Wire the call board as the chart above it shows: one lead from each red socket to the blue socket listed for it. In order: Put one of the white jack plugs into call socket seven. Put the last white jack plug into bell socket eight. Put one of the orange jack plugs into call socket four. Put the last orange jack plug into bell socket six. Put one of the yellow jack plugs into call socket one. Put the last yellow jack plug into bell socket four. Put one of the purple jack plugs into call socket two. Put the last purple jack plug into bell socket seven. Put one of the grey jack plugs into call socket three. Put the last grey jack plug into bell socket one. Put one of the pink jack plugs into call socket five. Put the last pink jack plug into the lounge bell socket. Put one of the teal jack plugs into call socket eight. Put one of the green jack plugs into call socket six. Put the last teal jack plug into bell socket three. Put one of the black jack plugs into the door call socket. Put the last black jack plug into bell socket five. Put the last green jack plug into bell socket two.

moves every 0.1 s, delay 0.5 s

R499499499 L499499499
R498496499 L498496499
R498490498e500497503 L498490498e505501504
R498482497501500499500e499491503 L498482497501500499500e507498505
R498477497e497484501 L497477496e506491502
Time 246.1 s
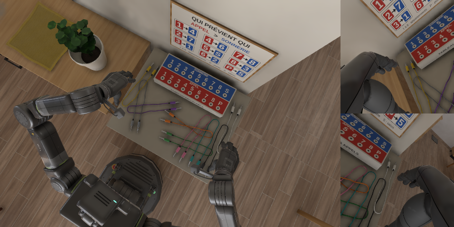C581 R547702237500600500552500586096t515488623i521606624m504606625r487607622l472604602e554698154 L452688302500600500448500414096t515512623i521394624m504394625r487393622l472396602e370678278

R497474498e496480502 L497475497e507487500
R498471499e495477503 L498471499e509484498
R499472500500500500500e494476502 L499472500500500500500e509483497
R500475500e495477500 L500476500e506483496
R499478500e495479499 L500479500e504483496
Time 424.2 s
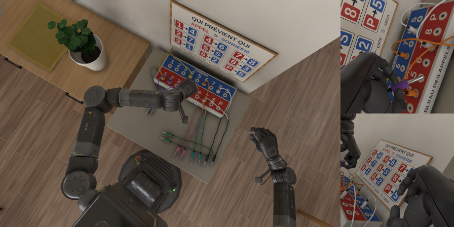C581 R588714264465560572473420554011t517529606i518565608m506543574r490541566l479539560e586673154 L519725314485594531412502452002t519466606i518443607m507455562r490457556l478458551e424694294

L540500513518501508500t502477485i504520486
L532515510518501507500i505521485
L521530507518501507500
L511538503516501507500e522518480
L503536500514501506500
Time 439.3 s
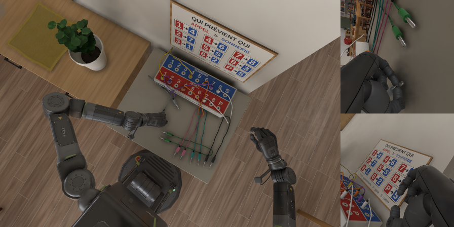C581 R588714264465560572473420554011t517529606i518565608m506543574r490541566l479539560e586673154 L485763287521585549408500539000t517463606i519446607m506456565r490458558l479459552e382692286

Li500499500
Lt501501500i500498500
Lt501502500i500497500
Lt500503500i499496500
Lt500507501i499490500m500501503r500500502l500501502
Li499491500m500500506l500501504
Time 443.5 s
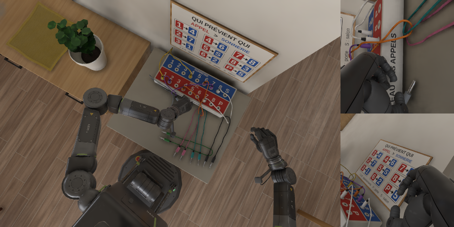C581 R588714264465560572473420554011t517529606i518565608m506543574r490541566l479539560e586673154 L513754304488585552403500478011t517471606i517435608m506456574r491460566l479461559e420699293

L499509501r499500501
L499506501
hold
Lr500499501
L499500500t500497500i500502500
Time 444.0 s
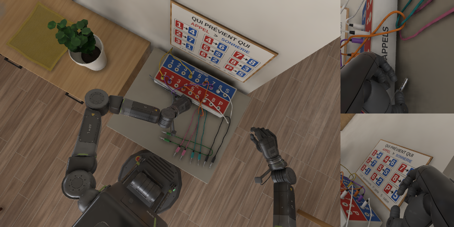C581 R588714264465560572473420554011t517529606i518565608m506543574r490541566l479539560e586673154 L513760307486585551403500475011t517471606i517435608m506456574r491460565l479461559e420701292

Lt500495500i500505500
hold
Li500504500
Li500504500
Lt500499500i500504501
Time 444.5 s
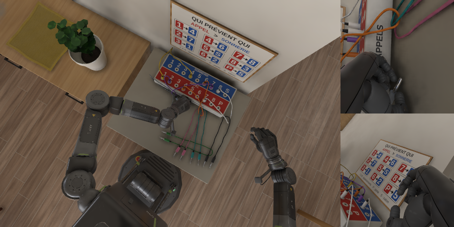C581 R588714264465560572473420554011t517529606i518565608m506543574r490541566l479539560e586673154 L513763307486585552403500475011t517471606i517435607m506456574r490460566l479461559e420703292

Lt500498500i500504501
Lt500497500i500504500
L499501500t500497500i500505500
Lt500497500
Lt500500499i500501499
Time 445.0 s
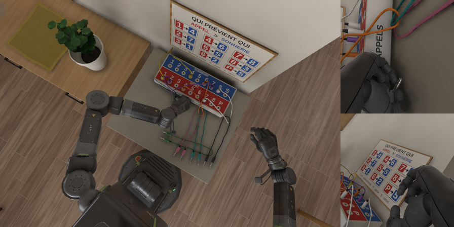C581 R588714264465560572473420554011t517529606i518565608m506543574r490541566l479539560e586673154 L513763307486585551403500475004t517466606i518440607m506456574r490460566l479461559e420703292

Lt501497497i501503498m500500497r500499498l500500498
Lt501494496i501506496r500500497
Lt501493497i501507497m500500497r500500497l501500497
Lm500500497r500500497
Lm500500497r500500497l501499498
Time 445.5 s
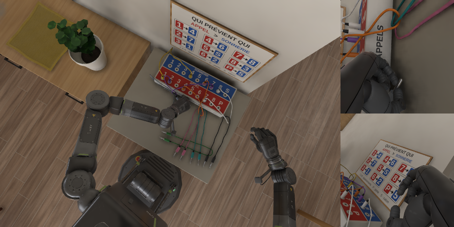C581 R588714264465560572473420554011t517529606i518565608m506543574r490541566l479539560e586673154 L513763307487585552403500475000t517464607i519444608m507456574r490460566l479461559e420703292

Lm500500497r500500497l500500498
Lt501494497i501506497m500500497r500500497l500500498
hold
Lm500500497r500499497l500499498
L499499495500501500500
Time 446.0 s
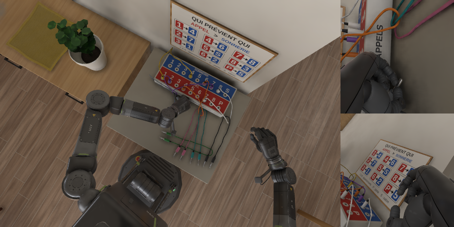C581 R588714264465560572473420554011t517529606i518565608m506543574r490541566l479539560e586673154 L513763307486585551403500474000t518463605i519446606m507456571r490460562l479461556e420703292

L499497489500503500500m500500497l500499498
L499496484500504500500
L498495481500504500500t500493497m500499498r500499499l500499499
L496496478500505500500
L494496476500506500500
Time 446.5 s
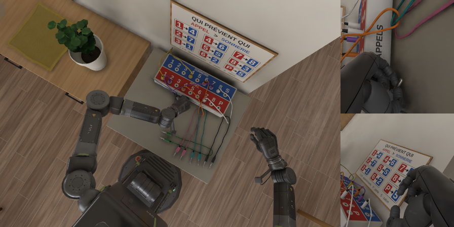C581 R588714264465560572473420554011t517529606i518565608m506543574r490541566l479539560e586673154 L513763307486585551403500474000t518463605i519446607m507456566r490460558l479460553e420703292

L493497475500506500500i501507497r499498499
L492498474500506500500e495499501
L491499475500506500500
L491499477500506500500
L490501477500506500500
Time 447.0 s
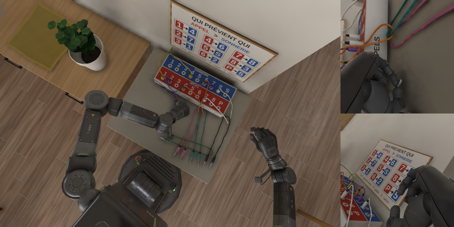C581 R588714264465560572473420554011t517529606i518565608m506543574r490541566l479539560e586673154 L512762298490585552402500482000t517463606i519446607m507455563r490458556l478458551e419703292

L490501479500506500500
L490501481500505500500t502492496i501507496
L491501484500504500500
L493502487500503500500
L494502491500502500500
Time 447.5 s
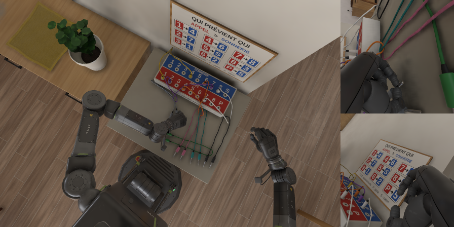C581 R588714264465560572473420554011t517529606i518565608m506543574r490541566l479539560e586673154 L508762285496585553400500493000t517462606i519447607m507455562r490457556l478458551e416703291

hold
hold
hold
Lt502496498i501504498
Lt500499500i500501500
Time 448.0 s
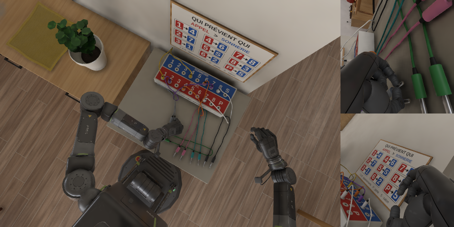C581 R588714264465560572473420554011t517529606i518565608m506543574r490541566l479539560e586673154 L504763277501585553400500501000t516462605i519447607m507455562r490457556l478458551e412705290

Lt500501500i500499500
L499499499t500502500i500499500
Lt500502499i500498499
Lt500503500i499497499
Lt500507501i499491500m500501503r500502502l500501502
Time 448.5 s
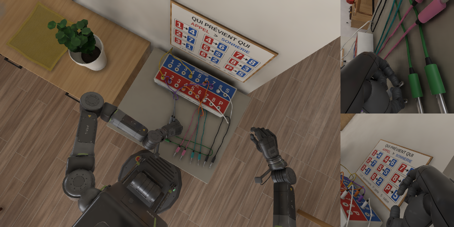C581 R588714264465560572473420554011t517529606i518565608m506543574r490541566l479539560e586673154 L504763276501585553400500502000t517462605i519446608m507455562r490457556l478458551e412706290

Lt501506502i499491501m500501506r500501504l501503503
Lt501504501m500500507r500503504l501502505
Lm500500506r500501505l500501503
L499496501499501500500m499500506l500500502
L500489503497501500500r500500502l500500502
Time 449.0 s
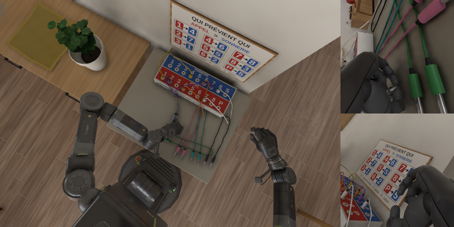C581 R588714264465560572473420554011t517529606i518565608m506543574r490541566l479539560e586673154 L504763276501585553400500502002t516466605i519443607m507455563r490457556l478458551e412706290

L500485505494500500500r500500502e496484505
L500486506490500500500m500500501r500500502l501500502
L499489508487500501500r500500502l501500502
L499491509484500501500r500500502
L500492511483500500500
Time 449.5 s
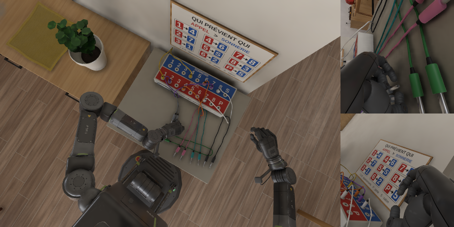C581 R588714264465560572473420554011t517529606i518565608m506543574r490541566l479539560e586673154 L503762276501585552400500502010t517471607i518435608m506456573r490460562l478461556e412705290

L501492512482500500500r500500501
L500493512482500501500
L500494511482499500500
L500495512482499500500
L500496512482500501500
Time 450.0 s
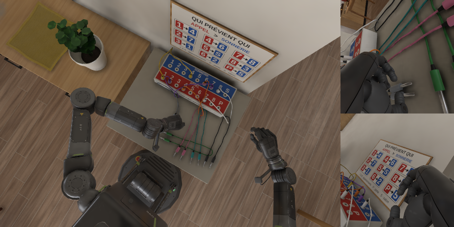C581 R588714264465560572473420554011t517529606i518565608m506543574r490541566l479539560e586673154 L504757280500595532400499502011t517471607i518435608m506457574r490460565l479461559e407697293

L500497513482500501500
L501498512482500500500
L501499512482500500500
L500499512482500500500
L500500511483500500500
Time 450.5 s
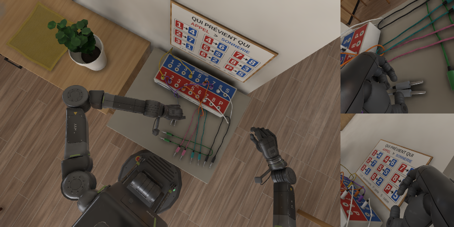C581 R588714264465560572473420554011t517529606i518565608m506543574r490541566l479539560e586673154 L504754285500600499400500502010t517471607i518435608m506457574r490460566l479461559e404691293

L500500509485500500500
L500501507488500500500
L500502505491500500500
L500502502494500500500
hold
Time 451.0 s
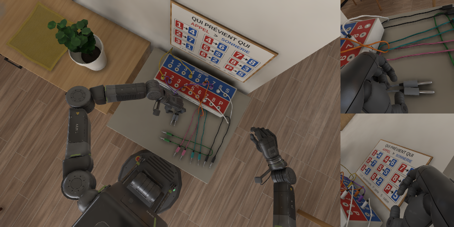C581 R588714264465560572473420554011t517529606i518565608m506543574r490541566l479539560e586673154 L505754291499594467400500502010t517471607i518435608m506457574r490460566l479461559e406694293

L499499500499500500500
hold
L499499499
hold
hold
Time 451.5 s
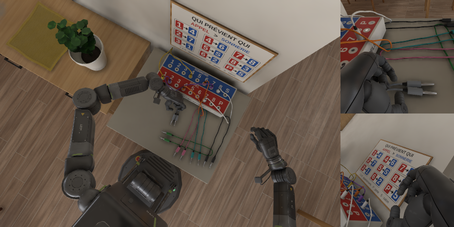C581 R588714264465560572473420554011t517529606i518565608m506543574r490541566l479539560e586673154 L505755294500587450400501502010t517471607i518435608m506457574r490460566l479461559e410699293

L499500499
L499500499500500501500
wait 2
L500495500500504501500t500505500i499496500e507495502
L500491501500509502500t499510501i498490500
L500487502501512503500t498515503i498486502
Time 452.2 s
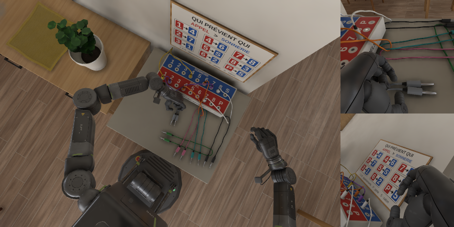C581 R588714264465560572473420554011t517529606i518565608m506543574r490541566l479539560e586673154 L505755294500586450400501502010t517471607i518435608m506457574r490460566l479461559e410699292

L499485502501515503500t497516510i498484511
L498484502501517504500t498512511i499488511
L497483502501518504500
L496484503501517504500t499502503
L496487503501515503500t499501501i500500501
